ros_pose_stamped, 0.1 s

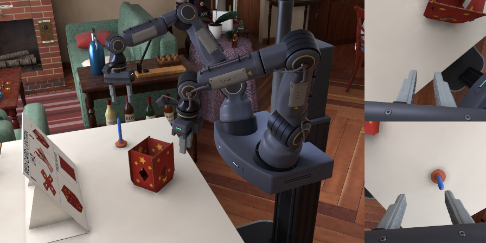R 504 -310 229, 0 8 -100, 81 -59 -5, 59. L 414 158 234, 2 -17 -99, -75 -65 10, 26. Base. Camera 815 1215 893, -31 -84 -45, -93 36 -3
right_pose: {position: {x: 0.5042, y: -0.3098, z: 0.2295}, orientation: {x: -0.892, y: -0.451, z: -0.017, w: 0.037}}
right_gripper: {position: 0.0595}
left_pose: {position: {x: 0.4139, y: 0.1580, z: 0.2342}, orientation: {x: 0.908, y: -0.410, z: 0.043, w: 0.073}}
left_gripper: {position: 0.0257}
base: {forward: 0.0000, left: 0.0000, turn_left: 0.000}

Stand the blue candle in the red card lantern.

right_pose: {position: {x: 0.5064, y: -0.3569, z: 0.1977}, orientation: {x: -0.928, y: -0.372, z: -0.004, w: 0.004}}
left_pose: {position: {x: 0.4160, y: 0.1814, z: 0.2388}, orientation: {x: 0.913, y: -0.407, z: 0.015, w: 0.027}}
base: {forward: 0.0000, left: -0.0001, turn_left: 0.000}
